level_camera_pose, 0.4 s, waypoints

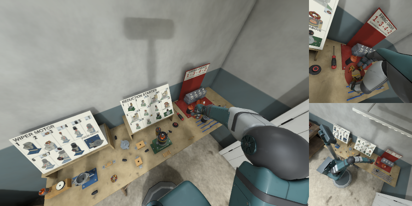R 324 663 442, 3 100 1, 20 -1 98, 51, tips 16 18 124, 25 82 124, 7 88 126. Base. Head 62 50. Camera 961, 0 77 64, 100 0 0
R581666360503600501520499598051t500500500i500500500m500500500 B500500500 E500500

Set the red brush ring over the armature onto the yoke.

R581666360503600501520499598037t500520495m500484497 B382500500
